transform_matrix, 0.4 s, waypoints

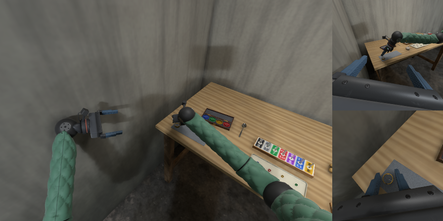R 885 -39 60, 62 16 -77, 24 -97 0, 39. L 672 268 236, 44 -88 -19, -88 -38 -29, 110. Camera 147 6 765, 76 4 -65, 5 -100 0
right matrix: 0.745 0.236 0.624 0.885 0.178 -0.972 0.155 -0.039 0.643 -0.005 -0.766 0.060; gripper: 0.039
left matrix: -0.179 -0.881 0.438 0.672 -0.294 -0.376 -0.878 0.268 0.939 -0.286 -0.192 0.236; gripper: 0.110

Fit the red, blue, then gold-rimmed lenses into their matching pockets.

right matrix: 0.742 0.253 0.620 0.882 0.192 -0.967 0.165 -0.032 0.642 -0.004 -0.767 0.053
left matrix: -0.180 -0.881 0.438 0.672 -0.295 -0.376 -0.878 0.268 0.938 -0.288 -0.192 0.236
